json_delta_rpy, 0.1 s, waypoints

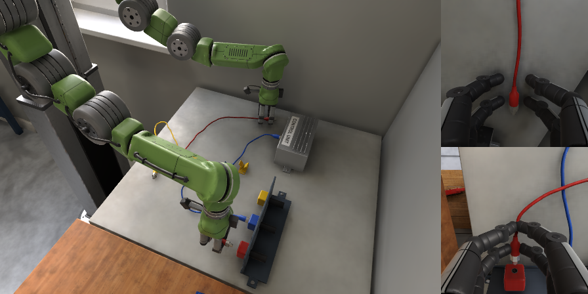R 605 -277 39, -1 0 -100, -3 100 0, 0, tips 18 -2 146, 18 7 147, -18 12 146, -18 -11 145. L 579 262 15, 0 0 -100, -30 95 0, 29, tips 18 22 147, 18 -22 146, -18 -22 146, -18 22 147. Base. Camera 744 -602 773, -25 63 -73, 92 39 1

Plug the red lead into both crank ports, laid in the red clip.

{"right": {"position": {"x": 0.7, "y": -0.6, "z": -1.0}, "rotation": {"roll": -0.3, "pitch": 0.0, "yaw": -0.3}, "thumb": {"thumb_x": 0.4, "thumb_y": 36.0, "thumb_z": -29.0}, "index": {"index_x": 0.0, "index_y": -50.3, "index_z": -46.8}, "middle": {"middle_x": 0.0, "middle_y": -49.7, "middle_z": -42.7}, "ring": {"ring_x": 0.0, "ring_y": 48.1, "ring_z": -40.0}}, "left": {"position": {"x": -0.4, "y": -0.4, "z": -4.3}, "rotation": {"roll": -0.1, "pitch": 0.3, "yaw": -0.1}, "grip": 0.21, "thumb": {"thumb_x": 0.0, "thumb_y": -1.5, "thumb_z": 0.0}, "index": {"index_x": 0.0, "index_y": 2.0, "index_z": 0.0}, "middle": {"middle_x": 0.0, "middle_y": 0.9, "middle_z": 0.0}, "ring": {"ring_x": 0.0, "ring_y": -1.2, "ring_z": 0.3}}, "base": {"forward": -0.3, "left": 0.0, "turn_left": 0.0}}
